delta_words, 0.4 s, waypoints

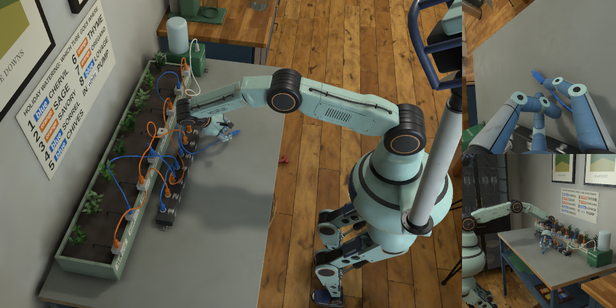R -4 1207 1111, 55 75 37, -61 66 -44, 25, tips 0 26 110, 15 9 146, -15 9 146. Base. Camera 2072, 0 77 64, 100 -1 0

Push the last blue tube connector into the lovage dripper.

R right 21 down 22 away 15 tipaway 1 cw 2t500500500i500500500m500500500 B500500500
